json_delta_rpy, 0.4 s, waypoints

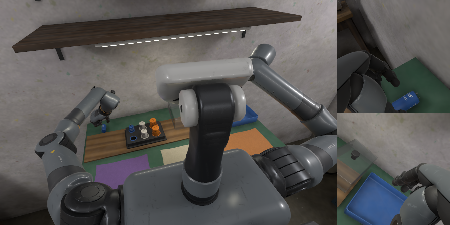R 500 -345 291, 0 0 -100, 100 0 0, 96, tips 17 -13 122, 29 106 124, 6 107 125, -18 107 121. L 740 285 72, 33 -8 -94, -11 -99 5, 25, tips 17 -18 123, 26 -75 125, 6 -44 75, -13 -40 66. Base. Camera -110 88 715, 78 -18 -61, -25 -97 -4

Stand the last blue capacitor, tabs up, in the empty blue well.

{"right": {"position": {"x": -0.3, "y": 0.1, "z": 0.1}}, "left": {"position": {"x": 14.7, "y": 10.5, "z": -34.2}, "rotation": {"roll": 3.0, "pitch": 1.8, "yaw": 5.7}, "thumb": {"thumb_x": 0.0, "thumb_y": -1.0, "thumb_z": 0.0}, "index": {"index_x": 0.0, "index_y": 1.0, "index_z": 0.0}, "middle": {"middle_x": 0.0, "middle_y": 0.0, "middle_z": 0.1}, "ring": {"ring_x": 0.0, "ring_y": 0.0, "ring_z": 0.1}}}
